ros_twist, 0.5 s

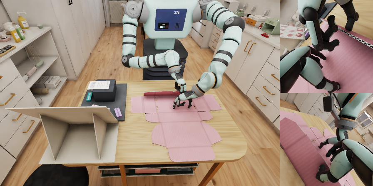R 462 22 50, 14 4 -99, 95 29 15, 15, tips 14 20 91, 14 57 92, 5 37 61. L 535 23 13, 0 0 -100, -4 100 0, 45, tips 10 -1 103, 13 -81 104, 5 -37 62. Base. Camera 1079 -216 565, -77 2 -64, 3 100 0

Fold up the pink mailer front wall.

right_twist: {linear: {x: -0.075, y: -0.101, z: 0.058}, angular: {x: -0.07, y: 0.11, z: 0.35}}
right_gripper: {position: 0.040}
right_thumb: {thumb_x: -0.004, thumb_y: -0.028, thumb_z: 0.006}
right_index: {index_x: -0.003, index_y: 0.030, index_z: 0.010}
right_middle: {middle_x: 0.000, middle_y: 0.000, middle_z: 0.002}
left_twist: {linear: {x: 0.000, y: 0.001, z: 0.000}, angular: {x: 0.00, y: 0.00, z: 0.00}}
left_gripper: {position: 0.030}
left_thumb: {thumb_x: 0.000, thumb_y: 0.000, thumb_z: 0.000}
left_index: {index_x: 0.000, index_y: 0.000, index_z: 0.000}
left_middle: {middle_x: 0.000, middle_y: 0.000, middle_z: 0.000}
cmd_vel: {linear: {x: 0.000, y: 0.000}, angular: {z: 0.000}}
